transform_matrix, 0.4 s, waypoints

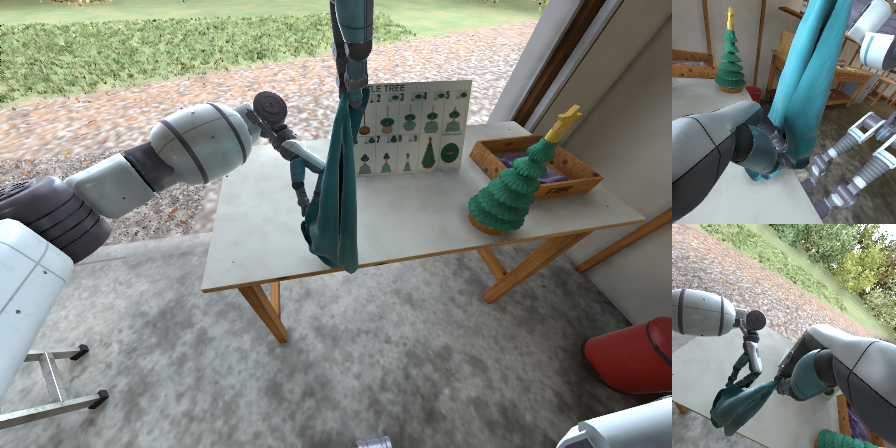R 562 -99 433, 0 1 -100, 100 0 0, 0, tips 19 50 154, 30 60 154, 5 64 154. L 614 -19 149, -69 19 -70, 25 97 1, 0, tips 19 -52 154, 30 -65 156, 4 -63 155. Base. Head -10 50. Camera 219 -14 564, 63 -11 -77, -18 -98 0
right matrix: -0.003 1.000 0.002 0.562 1.000 0.003 0.005 -0.099 0.005 0.002 -1.000 0.433; gripper: 0.000; thumb: 0.019 0.050 0.154; index: 0.030 0.060 0.154; middle: 0.005 0.064 0.154
left matrix: -0.681 0.254 -0.687 0.614 0.170 0.967 0.190 -0.019 0.713 0.012 -0.701 0.149; gripper: 0.000; thumb: 0.019 -0.052 0.154; index: 0.030 -0.065 0.156; middle: 0.004 -0.063 0.155
base: 0.000 0.000 0.000
head: -0.181 0.881

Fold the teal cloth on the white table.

right matrix: -0.002 1.000 0.003 0.561 1.000 0.002 0.004 -0.099 0.004 0.003 -1.000 0.433; thumb: 0.026 0.088 0.136; index: 0.028 0.038 0.143; middle: 0.007 0.052 0.148
left matrix: -0.747 -0.046 -0.663 0.614 -0.046 0.999 -0.018 0.030 0.663 0.017 -0.749 0.186; thumb: 0.026 -0.090 0.136; index: 0.028 -0.039 0.143; middle: 0.007 -0.051 0.148
head: -0.180 0.881
